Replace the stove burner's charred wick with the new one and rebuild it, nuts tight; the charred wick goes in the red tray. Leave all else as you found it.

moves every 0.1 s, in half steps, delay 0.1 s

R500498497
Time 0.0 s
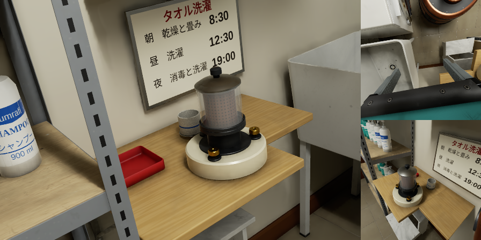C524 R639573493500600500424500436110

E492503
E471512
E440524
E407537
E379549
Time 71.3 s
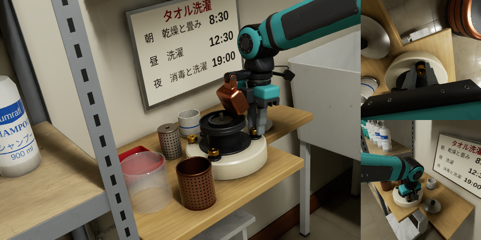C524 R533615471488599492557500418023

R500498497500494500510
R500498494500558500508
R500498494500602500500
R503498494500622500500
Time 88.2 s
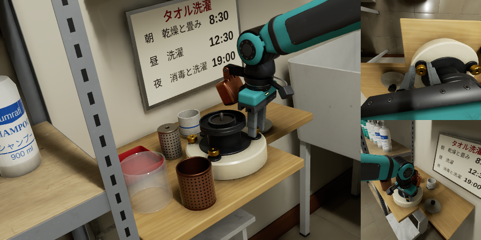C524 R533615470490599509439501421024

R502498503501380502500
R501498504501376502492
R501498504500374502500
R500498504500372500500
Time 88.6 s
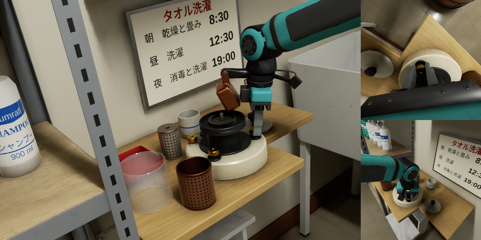C524 R533615471486599501493500400023

R499498504500368500500
R499498502500390500500
R499498502500432500500
R500498500500494500510
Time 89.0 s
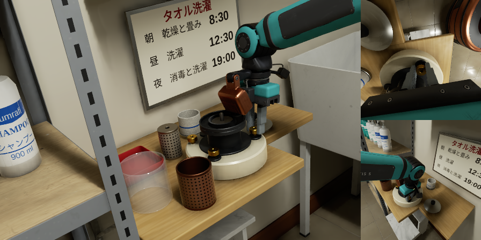C524 R533615471490599490569500428023

R502498499500558500508
R502498496500602500500
R503498494501622501500
R502498494502626501500
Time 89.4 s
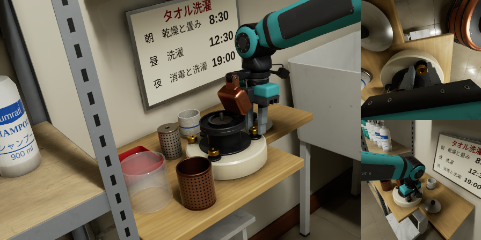C524 R533615471489599492555500417031

R502496494502626501500
R501498494500624500500
R500496494500622502500
R499498494500614502500
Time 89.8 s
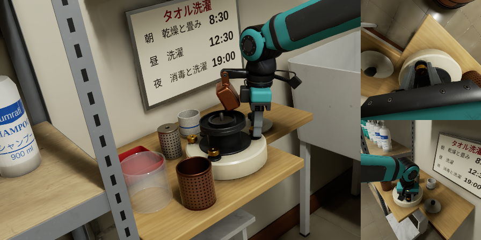C524 R533615471487599502483500401031

R501498496500582500500
R501498497500536500485
R503498500502474499500
R501498502500424500500
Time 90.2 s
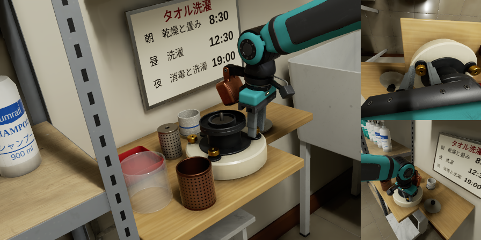C524 R533615470489599509436500423031

R502498503500392500500
R502498503501382502500
R501498504501376502492
R501498504500374500500
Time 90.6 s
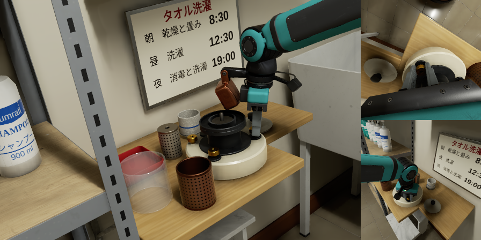C524 R533615471486599502484500401023

R500498504502372500500
R499498504502370500500
R499498502502390501500
R499498502500432500500
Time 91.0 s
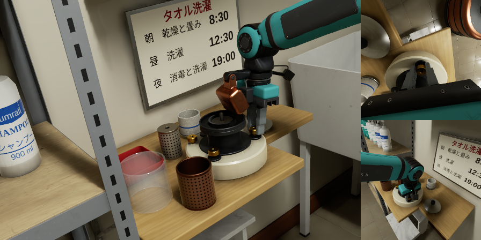C524 R533615471488599493548500412023

R500498500500494500510
R502498499501558502508
R502498496501602502500
R503498494501624501500
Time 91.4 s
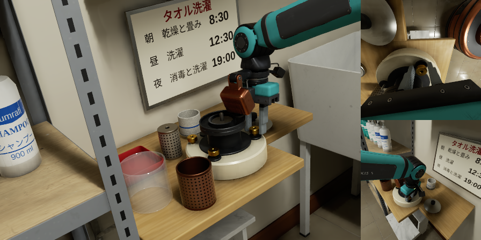C524 R533615472490599490569500427032

R502496494500628500500
R502496494500626500500
R501498494500622500500
R500498494502622500500
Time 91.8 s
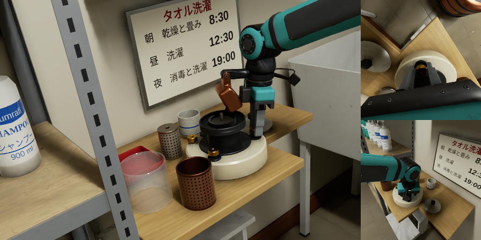C524 R533615471486599500502500400031

R499496494502614502500
R499498496501582502500
R501498497501536502485
R503498500500474500500
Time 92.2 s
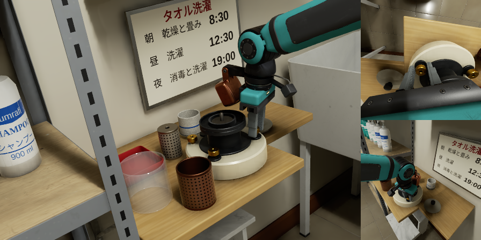C524 R533615470489599509440500420031

R503498500500424500500
R502496503500392500500
R502498503500380500500
R501498504500376500492
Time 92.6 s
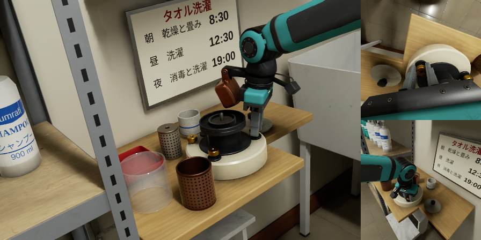C524 R533615470487599506458500409023

R501498504500374500500
R500498504500372500500
R499498504500370500500
R499498502502392501500
